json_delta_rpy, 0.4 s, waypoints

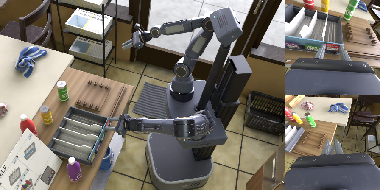R 416 -352 1078, 81 -12 -57, -15 -99 -1, 16. L 556 81 900, 72 -46 -52, -46 -88 13, 47. Base. Camera 656 1017 2383, -17 -59 -79, -98 18 8

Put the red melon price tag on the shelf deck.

{"right": {"position": {"x": 0.3, "y": 0.2, "z": 0.0}}, "left": {"position": {"x": 2.5, "y": 0.2, "z": -8.9}, "grip": 0.38}, "base": {"forward": -0.1, "left": -0.1, "turn_left": 0.0}}
